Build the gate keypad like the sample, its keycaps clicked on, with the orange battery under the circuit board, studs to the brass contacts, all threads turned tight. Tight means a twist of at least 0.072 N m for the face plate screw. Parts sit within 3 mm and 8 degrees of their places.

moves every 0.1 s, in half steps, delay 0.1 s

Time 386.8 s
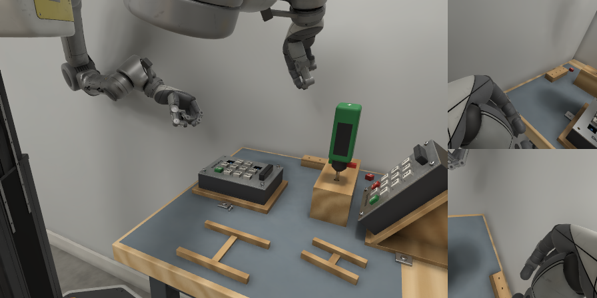C521 R543527419526596492494510599010t517532623i518569624m507547580r489543571e492484322 L475560455533569435415491448003t517464622i518435624m507453581r489456571e367535528

R498496500
R498496500
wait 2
R498498498
R496498493 L497498497 B501499503
R493498487500502500500 L497498495500502500500 B502498506
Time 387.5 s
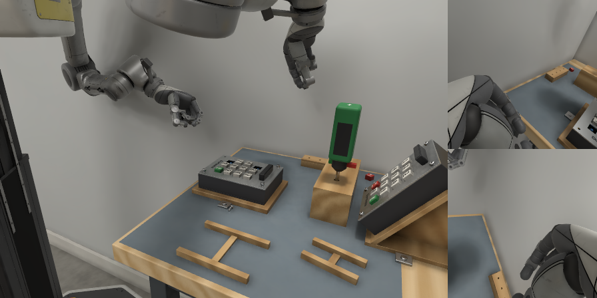C521 R543526419526596492494510599010t517532623i518569624m507547580r489543571e492484322 L475560455532569435415491448003t517464622i518435624m507453581r489456571e368535528

R492498481500504500500 L496500491500504500500 B503498509
R491500477500506500500 L497500488500506500500 B504497511
R486500474500506500500 L497498486500506500500 B505496514
R485500469500506500500 L495498485500506500500 B505495517
R484498465500506500500 L494498483500508500500 B506495519
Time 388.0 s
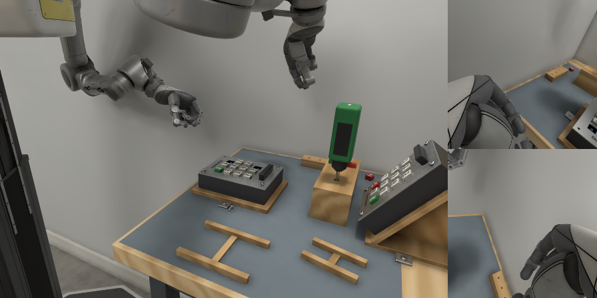C521 R543526419526596492495510599010t517532623i518569624m507547580r489543571e495484320 L475561455532569435415491448003t517464622i518435624m507453581r489456571e367535527

R481498461498508500500 L494498481500508500500 B506495520
R483498459498510500500 L494498481500508500500 B507494521
R481498461500510500500 L494500481500510500500 B507494522
R481498459500508500500 L496500480500510500500e518496515 B507494523
R480500457500508500500 L496498480500510500500 B507494523
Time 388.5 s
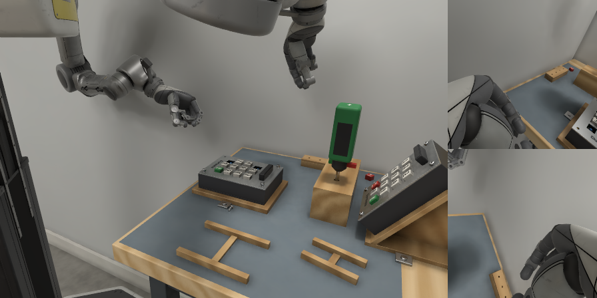C521 R543526418526596492495510599010t517532623i518569624m507547580r489543571e502483317 L475561454532569435415491448003t517464622i518435624m507453581r489456571e365535524

R481498459500510500500 L492498481500510500500 B508494522
R481498461500510500500 L492498481500508500500 B507494522
R484498465498508500500 L494498483500508500500 B506494521
R484500467498506500500 L495498485500508500500 B506495519
R485498470500506500500 L495500487500508500500 B506496516
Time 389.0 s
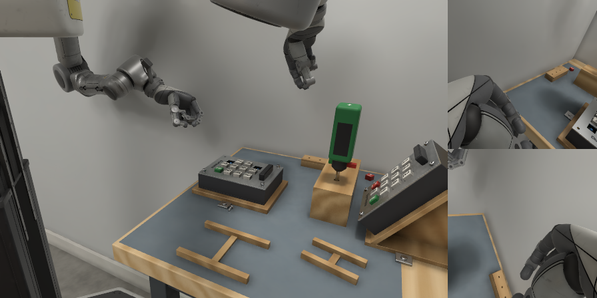C521 R543526418526596491495510599010t517532623i518569624m507547580r489543571e507482315 L475560454532569435415491448003t517464622i518435624m507453581r489456571e363535522

R486498474500506500500 L495500489500506500500 B505496514
R487498480500506500500 L496498491500504498500 B504497512
R490500484 L496498493500504498500 B503498510
R493498489500502500500 L495498495 B502498506
R495498495 B501499503
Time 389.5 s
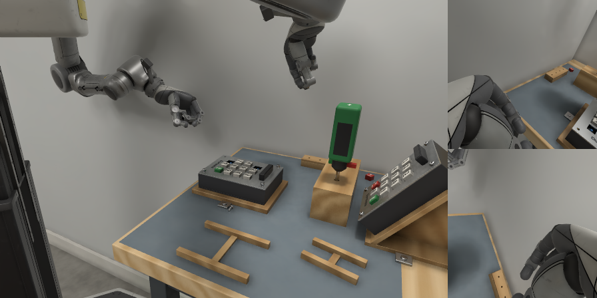C521 R543526418527596492495510599010t517532623i518569624m507547580r489543571e512481313 L475560455533569435415491448003t517464622i518435624m507453581r489456571e362534520

L498500498
hold
hold
R499496496t500501500i500499500
R505488478500498500500
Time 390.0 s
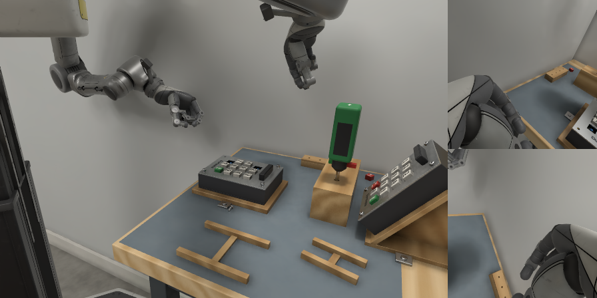C521 R543526418526596492494510599010t517532623i518569624m507547580r489543571e512481313 L475561455533569435415491448003t517464622i518435624m507453581r489456571e362535520

R518482459500496500500
R548480448500492500500
R581486447500488500500
R602502463500484500500
R613524485500482500500
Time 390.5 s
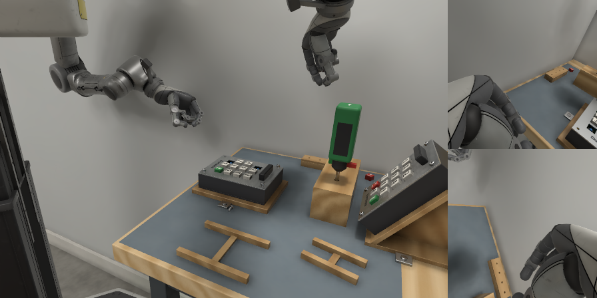C521 R554523408527596493489510599009t517533623i518569624m507547580r489543571e510472307 L475560454533569435415491448003t517464622i518435624m507453581r489456571e362535520

R610546504500480500500
R598564517500480498500
R582578527499480496500
R567590534497480497500
R551600538498480498500
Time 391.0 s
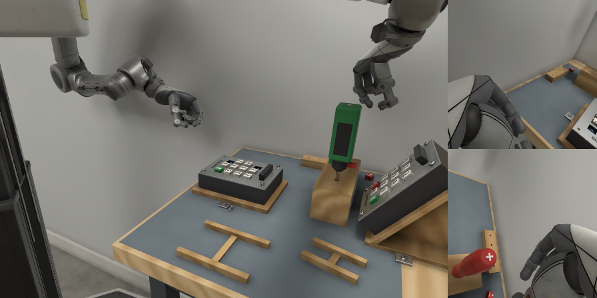C521 R582537409527596499470509595009t517533623i518569624m507547580r489543571e519479323 L475561455533569435415491448003t517464622i518435624m507453581r489456571e362535520

R538606541500480498500
R524612544499482496500
R513610540497486497500
R502592534497490497500
R496568528499492496500
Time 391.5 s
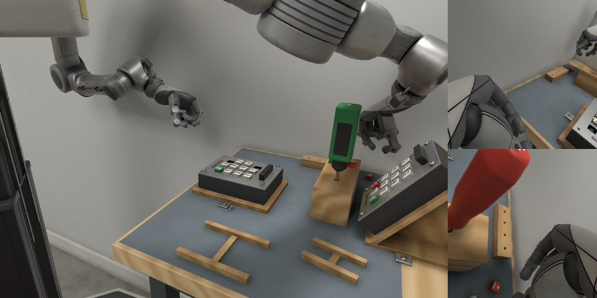C521 R593566419526596503455509589008t517533623i518569624m507547580r489543571e524492351 L475561455533569435415491448003t517464622i518435624m507453581r489456571e362535520

R495538515
hold
hold
hold
R498510498
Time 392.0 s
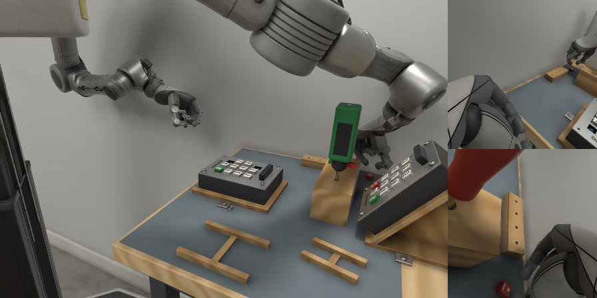C521 R593576423528596504452510587008t517533623i518569624m507547580r489543571e523496359 L475561455533569435415491448003t517464622i518435624m507453581r489456571e362535520

R496524499
R496528501
R496524501
R498512498
R496504499
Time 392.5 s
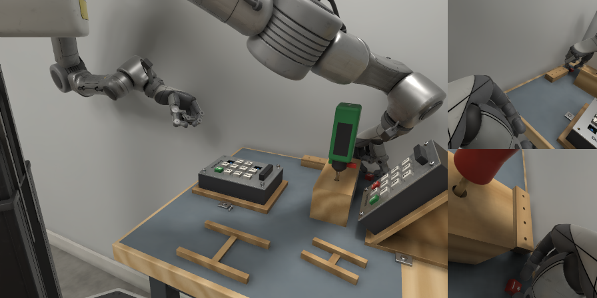C521 R593582423528596504452510587008t517533623i518569624m507547580r489543571e522498364 L475561455533569435415491448003t517464622i518435624m507453581r489456571e362535520

hold
hold
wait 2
R496496499
R496494499
hold
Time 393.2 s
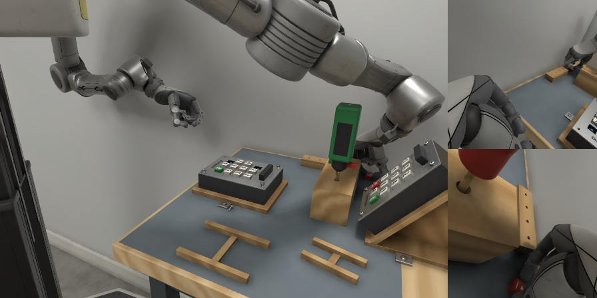C521 R593583423528596504452510587008t517533623i518569624m507547580r489543571e522498364 L475561455533569435415491448003t517464622i518435624m507453581r489456571e362535520

hold
hold
Rt501504500i501496500
Rt501506500i501494500
hold
Rt501506500i500494500
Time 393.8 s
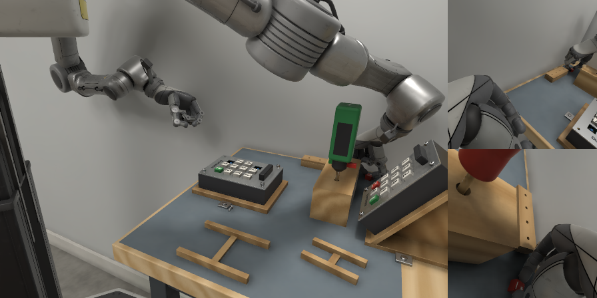C521 R593582423528596504452510587003t517537623i519565624m507547580r489543571e522498364 L475561455533569435415491448003t517464622i518435624m507453581r489456571e362535520

Rt500503499i500497499
Rt501505498i501495497m500500498r500500497
R496486499i501495496m500500496
R496464499t501507498i501493497r500500497
R494440499t501507498m500500497r500500497e513474464
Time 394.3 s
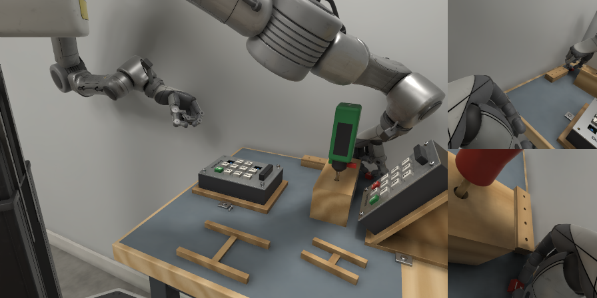C521 R593580423528596504452510587002t517538623i519564624m507547577r489544569e522498363 L475561455533569435415491448003t517464622i518435624m507453581r489456571e362535520

R492418500m500500497r500500497
R485400499
R475390499m500500497r500501497
R463390498m500500497r500501497
R450394497
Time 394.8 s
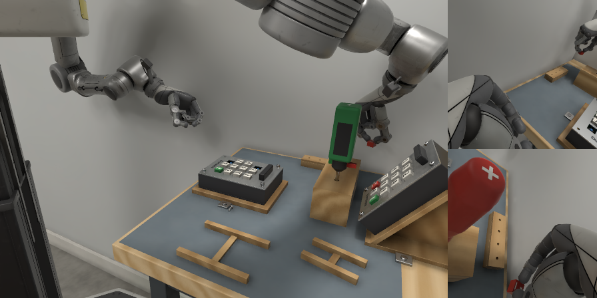C521 R589556423529596504452511587002t517537623i519563624m507547573r489544565e524490347 L475561455533569435415491448003t517464622i518435624m507453581r489456571e362534520

R434406498t501508497i501494498m500501498r500501498
R418422498e493462440
R401442497500506502500e484472436
R391464498500520500500e471492433
R383488497500532498500
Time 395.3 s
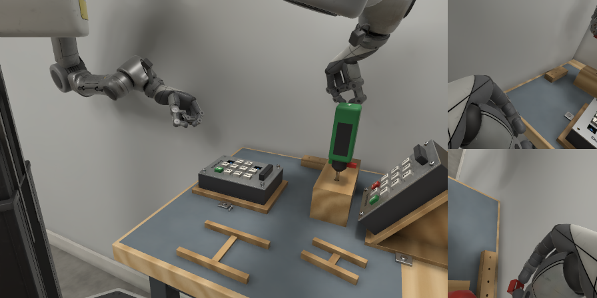C521 R568536422529596502456512589002t517538623i519563624m507548570r489545562e521480329 L475561455533569435415491448003t517464622i518435624m507453581r489456571e362535520

R379506500497542497500
R382522502497548495500
R386532503496554493500e453586490
R388542502496556493500e447608512
R392550503496558493500
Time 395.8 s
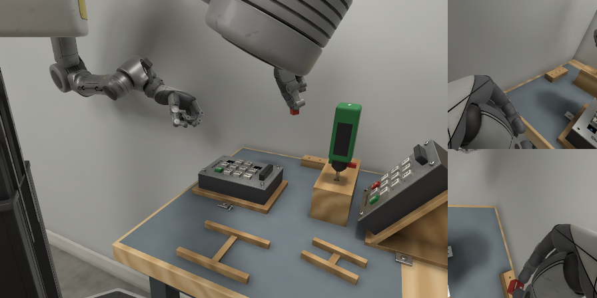C521 R535541421531594484503516599002t517538623i519563625m507548570r489545562e508497318 L475561455533569435415491448003t517464622i518435624m507453581r489456571e362534520

R396556503494558493500
R400562504492556493500
R408568502492550493500
R418572502493542495500
R434568500493532497500
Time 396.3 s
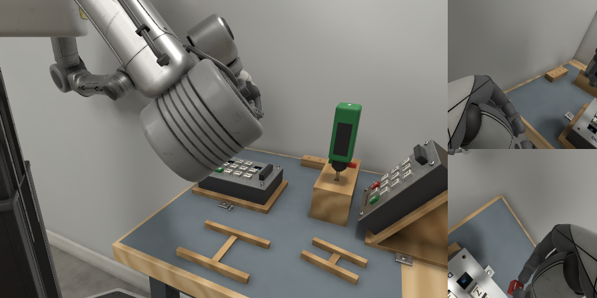C521 R512556420525591468546518587001t518538623i519563625m507548570r489545562e493521328 L475561455533569435415491448003t517464622i518435624m507453581r489456571e362534520

R457556499494520499500
R478538501496510499500
R490518500
Rt500505498i501495497
R498500498500500500500t500504498m500500501r500500501
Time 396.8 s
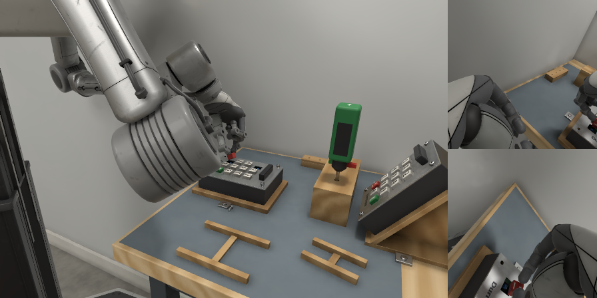C521 R504567420521590462558521579001t518538623i519564625m507548570r489545562e483531334 L475561455533569435415491448003t517464622i518435624m507453581r489456571e362534520

Rt500504498m500500502r500500502
R498500498500502498500t500505498i501495498
R496506501498506492500t500505498m500500502r500499502
R496508501498508490500
R496508501
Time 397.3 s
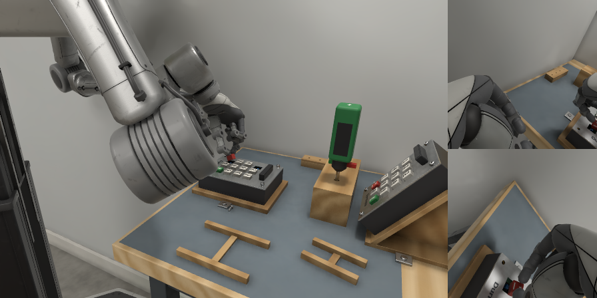C521 R504568420523589460561519577002t518538623i519564624m507548572r489545564e482532335 L475561455533569435415491448003t517464622i518435624m507453581r489456571e362534520

R498506500
hold
R498500500
R497500505
R497500503504500501500e503498495
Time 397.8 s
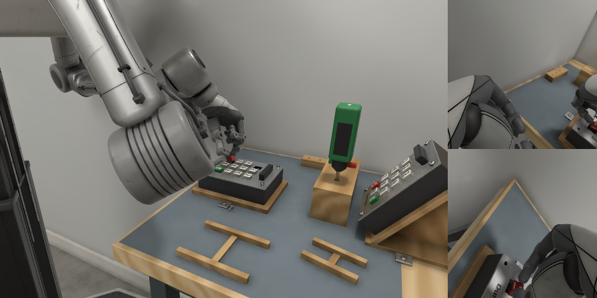C521 R504569421523589460562519576002t518538622i519564625m507548573r489544565e481533336 L475561455533569435415491448003t517464622i518435624m507453581r489456571e362534520

R500500498513500503500e498492474
R500500492520500506500
R500500490524500507500t500504499
R500500490519502504500
hold
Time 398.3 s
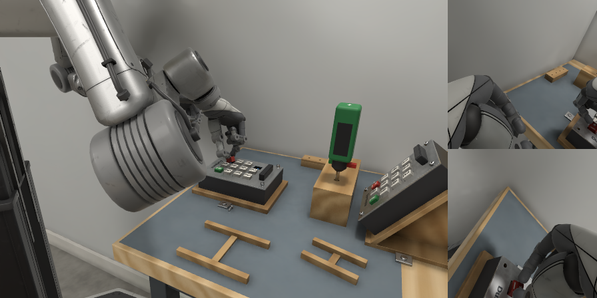C521 R504570421519594473561510578002t518538622i519564625m507548573r489544565e479531329 L475561455533569435415491448003t517464622i518435624m507453581r489456571e362535520

hold
hold
R500500500
Rt500502499i500498499
Rt500501500i500501500
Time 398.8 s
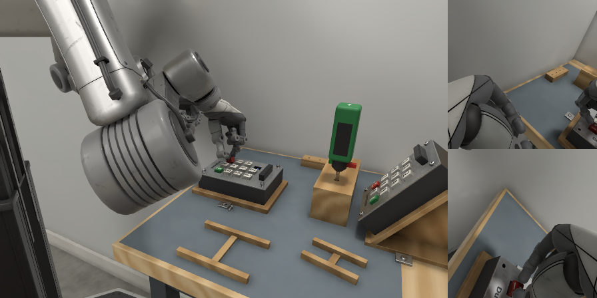C521 R504570420519595475562509578002t518538623i519563624m507548573r489544565e478530326 L475561455533569435415491448003t517464622i518435624m507453581r489456571e362535520

Rt500499500
Ri500502500
Rt500498500
Rt500498500i500502500m500500501r500500501
Rt499495500i499505500m500499504r500499503
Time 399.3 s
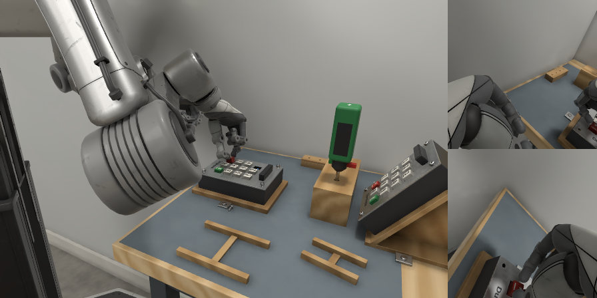C521 R504570420519595475562509578004t517536623i519565624m507548573r489544565e478530326 L475561455533569435415491448003t517464622i518435624m507453581r489456571e362535520

Rt499496500i499504500m500499505r500499505
Rm499499505
Rr500500503
R499490504m500500502
R500476510
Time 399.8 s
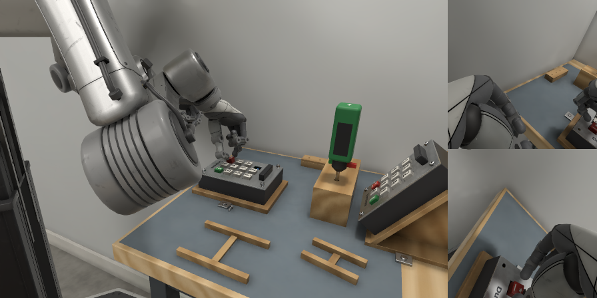C521 R504570420519595475562509578010t517532623i518569624m507546579r489543570e478530326 L475561455533569435415491448003t517464622i518435624m507453581r489456571e362535520

R515460523
R539448538r501500501e554490548
R565442543
R585442534
R597446523
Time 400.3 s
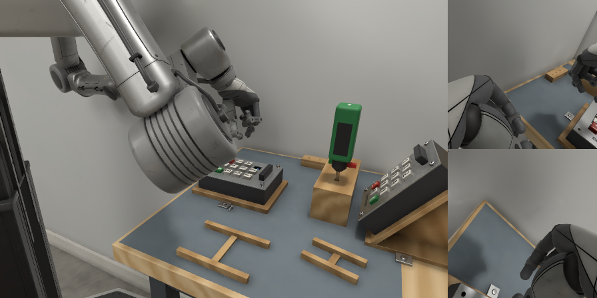C521 R514558429519595474562509578010t517532623i518570624m507547580r490543571e487528335 L475561455533569435415491448003t517464622i518435624m507453581r489456571e362535520

R603450512
R607458503502498500500
R610464498502498502500
R611472494503492503500e549446491
R614478487503484505500
